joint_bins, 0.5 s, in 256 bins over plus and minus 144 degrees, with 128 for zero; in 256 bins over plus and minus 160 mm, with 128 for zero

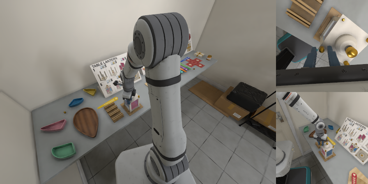R joints -10 19 125 0 36 128, 468 76 143, 0 0 -100, 88 -47 0, 26. Torso joints 485. Base. Head -14 47. Camera 1 131 736, 66 -17 -73, -24 -97 0

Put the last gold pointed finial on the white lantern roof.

124 123 123 128 138 105 61 128 128 128 128 128 128
